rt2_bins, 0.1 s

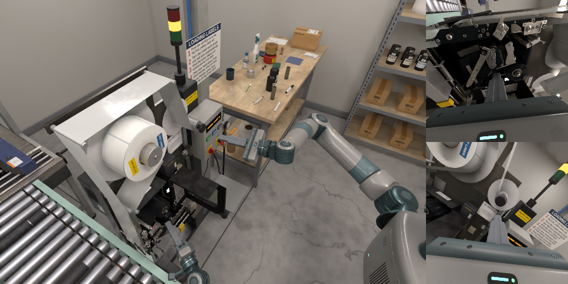R 768 -241 1330, 98 -15 -14, -7 -88 46, 0. L 916 40 1011, 79 -60 14, -11 8 99, 0. Base. Camera 541 500 2043, 25 -68 -69, -94 -34 0

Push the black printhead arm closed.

0 128 128 128 128 128 128 255 129 132 123 128 128 128 255 128 128 128
